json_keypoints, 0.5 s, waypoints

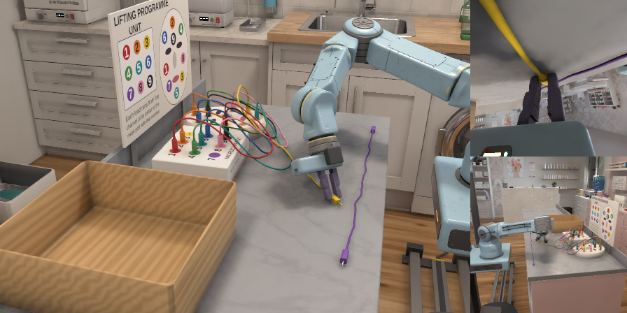R 406 201 15, -36 45 -82, -79 -62 0, 11. Base. Camera 341 1142 554, 26 -86 -44, -96 -29 0
{"arm": {"points": [449.2, 147.3, 113.8, 418.8, 211.0, 15.4, 394.1, 191.6, 15.5]}, "base": [0.0, 0.0, 0.000]}

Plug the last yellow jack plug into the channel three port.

{"arm": {"points": [449.2, 145.3, 120.8, 415.7, 205.6, 22.1, 399.8, 193.5, 22.1]}, "base": [0.0, 0.3, 0.000]}
